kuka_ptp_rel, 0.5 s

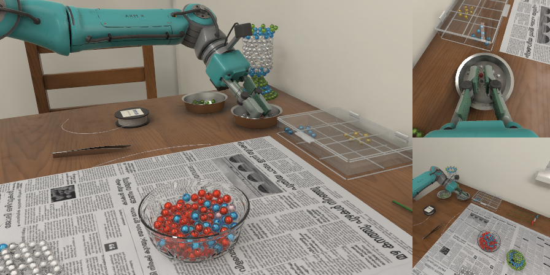R joints -11 47 39 -53 -81 -92, 1096 -26 25, 27 -75 -61, -94 -34 0, 11. Camera 757 -684 270, 31 87 -38, 94 -34 -4

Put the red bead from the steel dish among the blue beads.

PTP_REL {A1 0.05, A2 0.10, A3 -0.22, A4 -0.03, A5 0.07, A6 0.02}
GRIP(6.7)
